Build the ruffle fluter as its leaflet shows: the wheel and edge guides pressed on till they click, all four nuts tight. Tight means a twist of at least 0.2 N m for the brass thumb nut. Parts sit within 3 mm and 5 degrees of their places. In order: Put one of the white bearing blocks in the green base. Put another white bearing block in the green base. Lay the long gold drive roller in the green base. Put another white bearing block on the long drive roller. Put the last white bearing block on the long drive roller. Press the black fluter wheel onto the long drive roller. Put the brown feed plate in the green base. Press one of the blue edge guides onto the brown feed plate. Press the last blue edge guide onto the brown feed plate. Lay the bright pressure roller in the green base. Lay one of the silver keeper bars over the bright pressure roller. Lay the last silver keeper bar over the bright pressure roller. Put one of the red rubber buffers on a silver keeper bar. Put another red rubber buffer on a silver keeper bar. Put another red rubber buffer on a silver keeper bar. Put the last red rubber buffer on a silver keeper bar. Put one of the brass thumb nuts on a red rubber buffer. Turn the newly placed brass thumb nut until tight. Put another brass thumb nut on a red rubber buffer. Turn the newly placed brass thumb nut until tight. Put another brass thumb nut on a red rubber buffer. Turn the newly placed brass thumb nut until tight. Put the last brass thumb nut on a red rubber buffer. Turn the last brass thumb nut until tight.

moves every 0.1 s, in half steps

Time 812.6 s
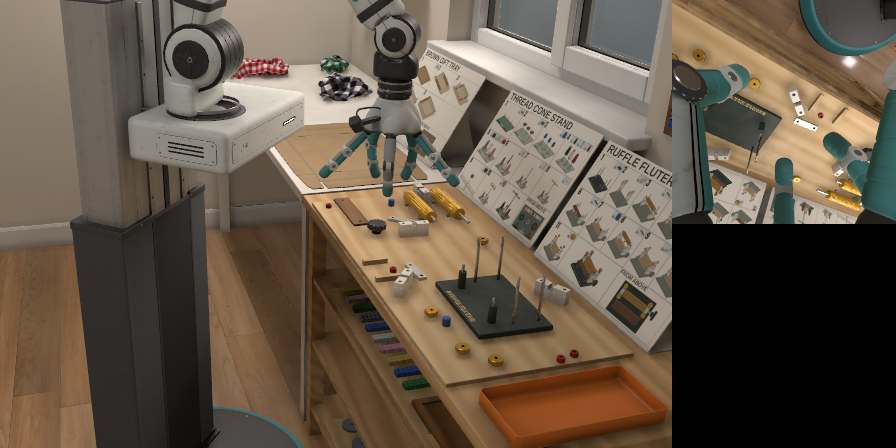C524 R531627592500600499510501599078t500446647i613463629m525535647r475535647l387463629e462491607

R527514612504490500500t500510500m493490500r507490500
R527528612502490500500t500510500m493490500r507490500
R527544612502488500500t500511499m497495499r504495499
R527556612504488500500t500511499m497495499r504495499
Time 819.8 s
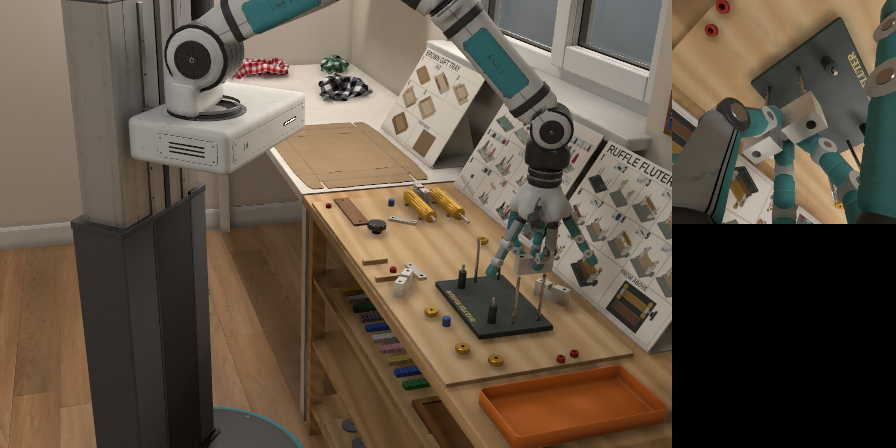C524 R597661578500600500473500596015t500485646i600467640m509513645r491513646l400467640e520532595

R498504500
R498504500
R498508498500500498500
R496510498
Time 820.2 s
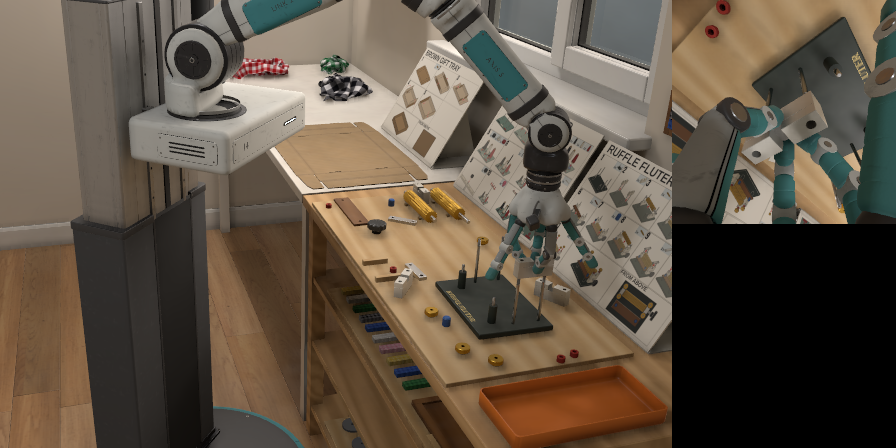C524 R597662578502600499473501596015t500485646i600467640m509513645r491513646l400467640e520533595

R496508498
R498508500
R498508500
R498508500m496483490r505480488
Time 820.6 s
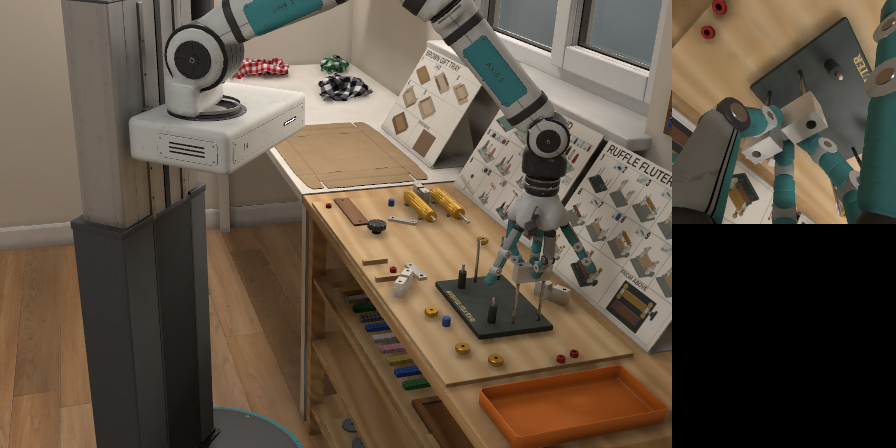C524 R597665578502600499473501596015t500485646i600467640m509513645r491513646l400467640e521534595

R498508498
R498510498
R496510498
R496506500
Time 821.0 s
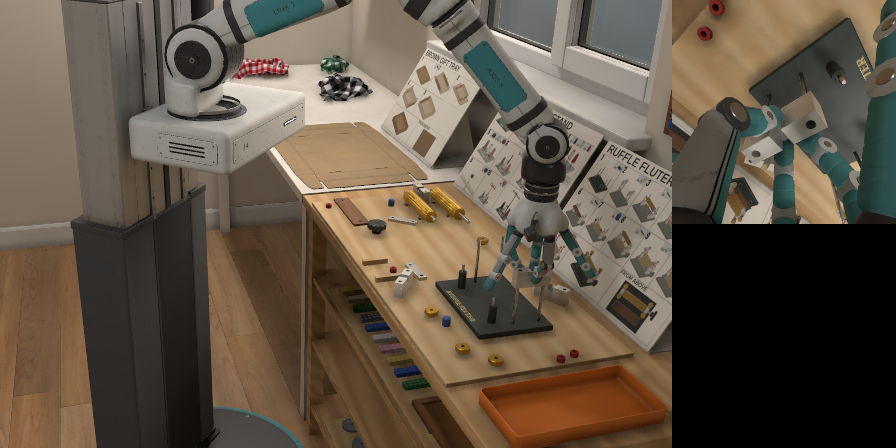C524 R597667578502600499473501596015t500485646i600467640m509513645r491513646l400467640e522536594

R498502500
Rm497483491
R498498498
hold
hold
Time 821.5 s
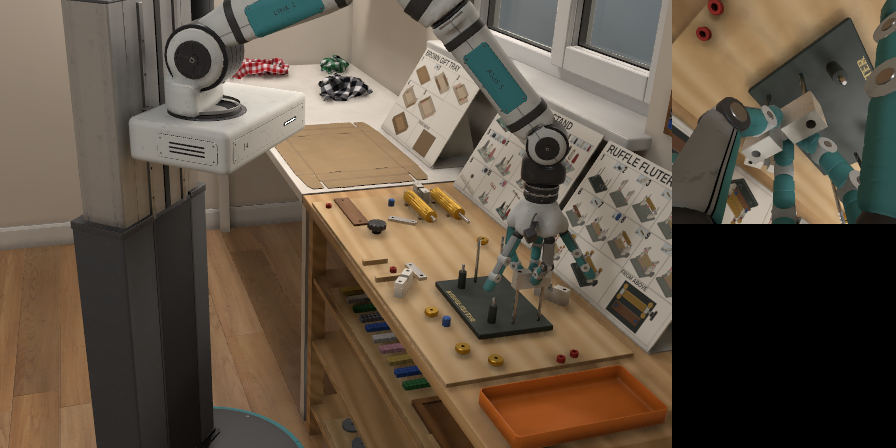C524 R597668578502600499473501596015t500485646i600467640m509513645r491513646l400467640e522536594

R498512498
R498526498
R498542500
R498550500
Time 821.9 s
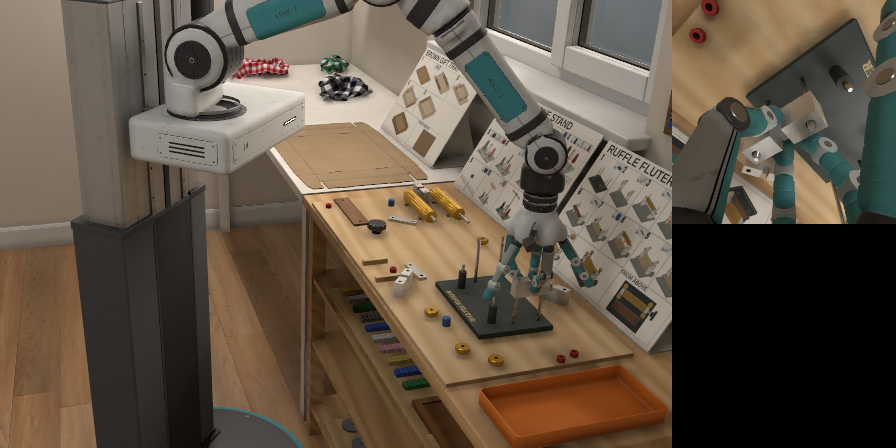C524 R597673578502600499473501596015t500485646i600467640m509513645r491513646l400467640e524540594

R496552498
R498544498
R498534500
R496522500
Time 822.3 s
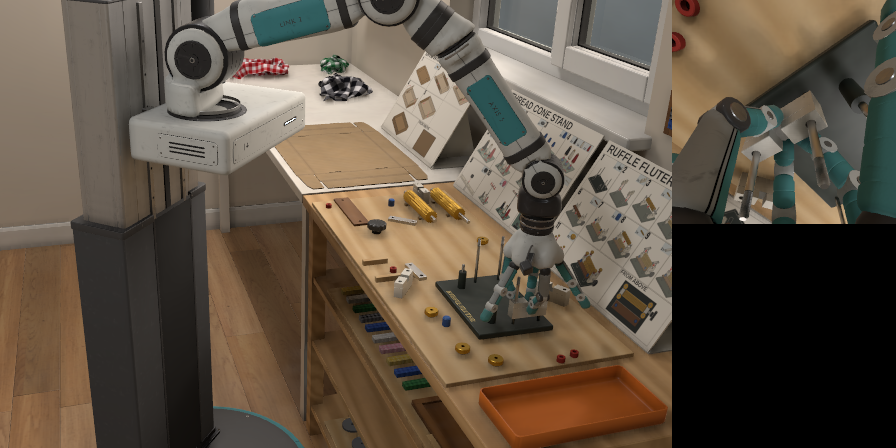C524 R597684578501600499473501596015t500485646i600467640m509513645r491513646l400467640e527547593

R498512498t500523484m498483492r504480489
R498508498
R498508500
R498506500
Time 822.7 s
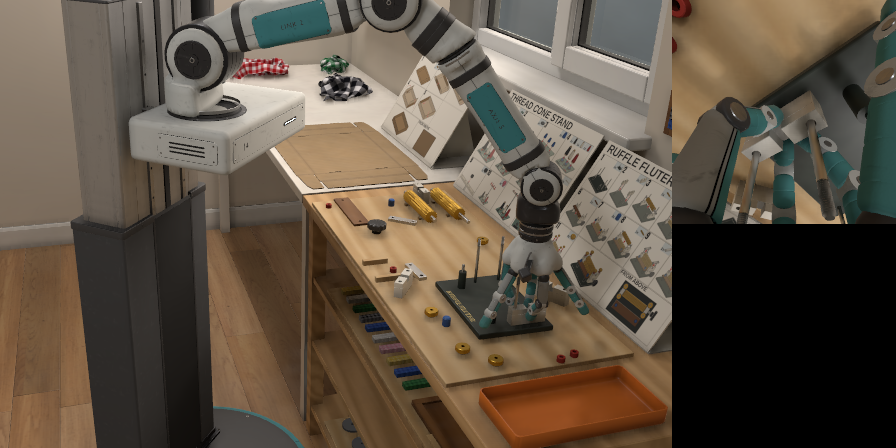C524 R597687578502600499473501596015t500485646i600467640m509513646r491513646l400467640e528549593

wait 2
Rt500512493m498492496r503490495
Rt500501500m500499500r500499500
Rt500499500m501500500r499500500
R498498498m501500500r499500500
R496486498t500500499m501500499r499500499
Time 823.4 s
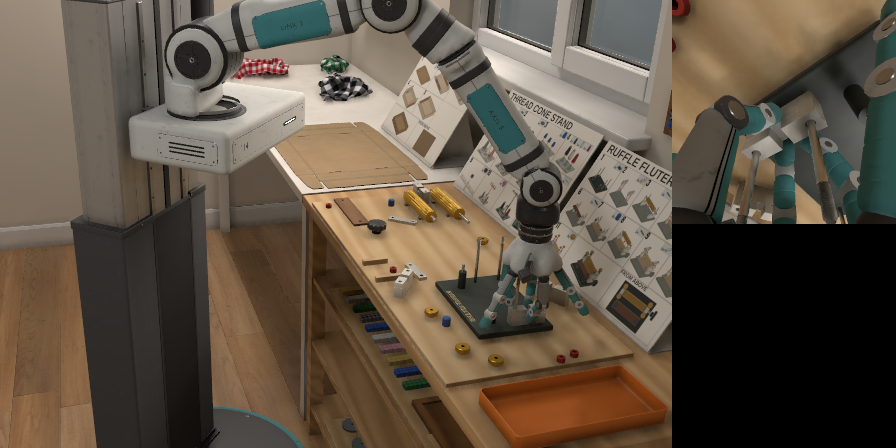C524 R597687578502600499473501596018t500483647i600467640m510514646r490514646l400467640e528549593

R498466498t500500499m501501499r499501499
R498438498t500496499i501500499m504504500r496504500l499500499
R498420500t500490499i507498495m507508500r493508500l493498495
R496410500t500489500i510497492m506508501r494508501l490497492
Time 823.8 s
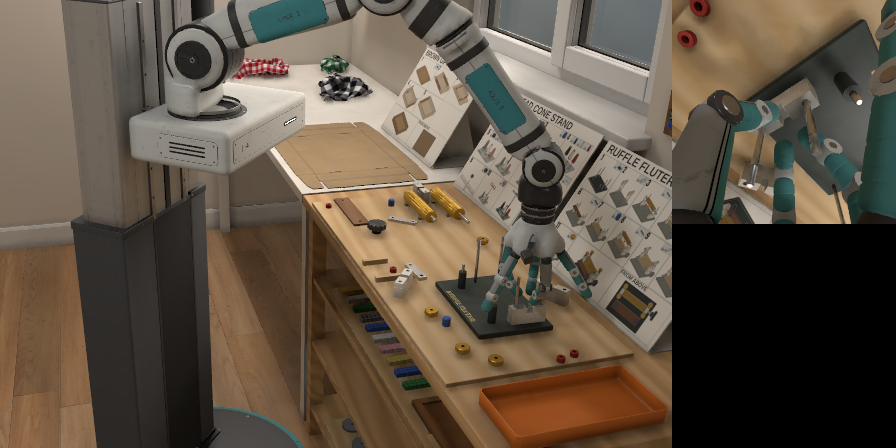C524 R597675578502600499473502596028t500478646i601467639m513518646r487518646l399467639e524541594

R490412503500498500500t500494501m503505501r497505501
R475428512500490502500i507498494l493498494
R454448527500478502500
R430472543500466502500i503499497l497499497
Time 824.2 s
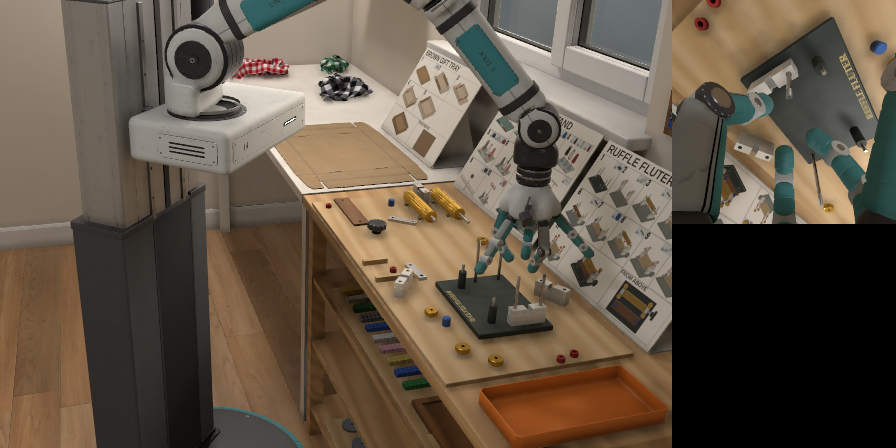C524 R592660581502600499465502594040t500472647i611464631m516523646r484523647l389464631e517527597

R407490557500458502500
R394498565502452502500
R390500567502448502500i503499497l497499497
R388512567500448502500
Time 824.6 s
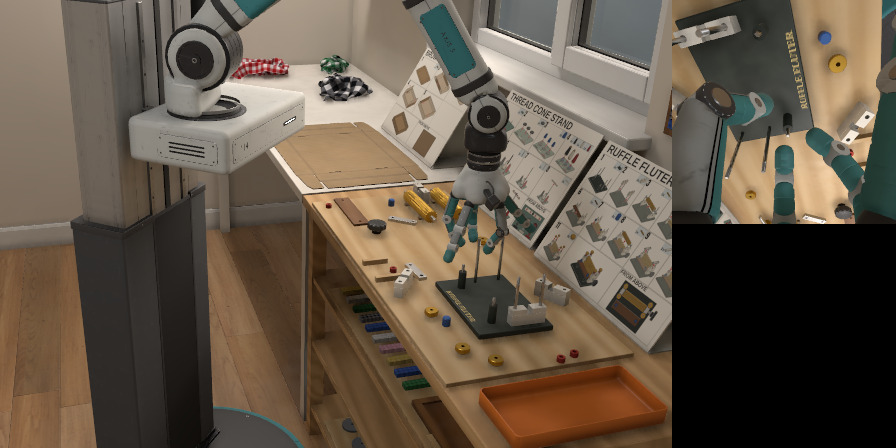C524 R570659595501600500435501576040t500472647i610464631m516523646r484523647l390464631e508515603

R390528569500448502500
R396550564500450502500i502499498l498499498
R405566558500456502500
R428572543502468502500
